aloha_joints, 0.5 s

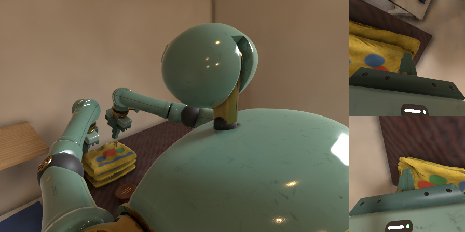R joints 92 9 -58 53 85 -102 -36, 718 -94 107, 42 10 -90, -88 -22 -43, 0. L joints 92 -4 -57 43 74 -106 -10, 716 48 97, 43 6 -90, 89 13 44, 0. Torso joints 273. Base. Camera -72 265 487, 69 -64 -35, -70 -72 -6
[1.605, -0.066, -1.001, 0.748, 1.284, -1.845, -0.183, 0.00, 1.598, 0.149, -1.020, 0.919, 1.490, -1.776, -0.629, 0.00, 0.273, 0.000, 0.000, 0.000]

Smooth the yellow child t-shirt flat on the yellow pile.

[1.598, -0.072, -0.987, 0.757, 1.258, -1.871, 0.070, 0.29, 1.597, 0.166, -1.016, 0.951, 1.504, -1.798, -0.611, 0.73, 0.273, 0.000, 0.000, 0.000]
